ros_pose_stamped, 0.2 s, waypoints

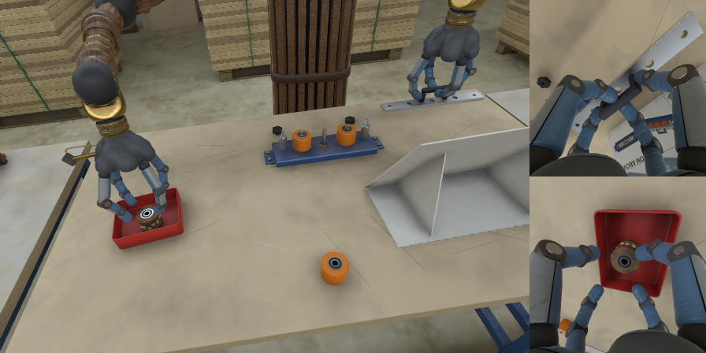R 815 -484 88, 26 7 -96, -85 49 -20, 79, tips 0 -49 179, 49 0 178, 0 49 179, -49 0 179. L 508 286 160, 0 0 -100, -13 99 0, 73, tips 0 47 179, 14 1 166, 0 -45 179, -15 1 167. Base. Camera 1288 -147 612, -72 -6 -69, -1 100 -8
right_pose: {position: {x: 0.8155, y: -0.4842, z: 0.0875}, orientation: {x: -0.503, y: 0.854, z: -0.037, w: 0.132}}
right_gripper: {position: 0.0787}
right_thumb: {thumb_x: 0.0000, thumb_y: -0.0491, thumb_z: 0.1789}
right_index: {index_x: 0.0489, index_y: 0.0002, index_z: 0.1784}
right_middle: {middle_x: 0.0002, middle_y: 0.0492, middle_z: 0.1786}
right_ring: {ring_x: -0.0490, ring_y: 0.0004, ring_z: 0.1786}
left_pose: {position: {x: 0.5080, y: 0.2864, z: 0.1603}, orientation: {x: 0.067, y: -0.998, z: -0.001, w: 0.001}}
left_gripper: {position: 0.0730}
left_thumb: {thumb_x: 0.0000, thumb_y: 0.0472, thumb_z: 0.1791}
left_index: {index_x: 0.0139, index_y: 0.0008, index_z: 0.1663}
left_middle: {middle_x: -0.0001, middle_y: -0.0455, middle_z: 0.1789}
left_ring: {ring_x: -0.0152, ring_y: 0.0007, ring_z: 0.1670}
base: {forward: 0.0000, left: 0.0000, turn_left: 0.000}

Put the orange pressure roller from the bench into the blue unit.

right_pose: {position: {x: 0.8247, y: -0.4550, z: 0.1065}, orientation: {x: -0.500, y: 0.855, z: -0.035, w: 0.131}}
right_gripper: {position: 0.0794}
right_thumb: {thumb_x: 0.0000, thumb_y: -0.0492, thumb_z: 0.1788}
right_index: {index_x: 0.0494, index_y: 0.0002, index_z: 0.1784}
right_middle: {middle_x: 0.0002, middle_y: 0.0498, middle_z: 0.1785}
right_ring: {ring_x: -0.0496, ring_y: 0.0004, ring_z: 0.1785}
left_pose: {position: {x: 0.5080, y: 0.2872, z: 0.1609}, orientation: {x: 0.068, y: -0.998, z: 0.000, w: -0.001}}
left_gripper: {position: 0.0584}
left_thumb: {thumb_x: 0.0000, thumb_y: 0.0183, thumb_z: 0.1674}
left_index: {index_x: 0.0077, index_y: 0.0025, index_z: 0.1622}
left_middle: {middle_x: 0.0001, middle_y: -0.0075, middle_z: 0.1619}
left_ring: {ring_x: -0.0092, ring_y: 0.0023, ring_z: 0.1629}
base: {forward: 0.0005, left: 0.0001, turn_left: 0.000}
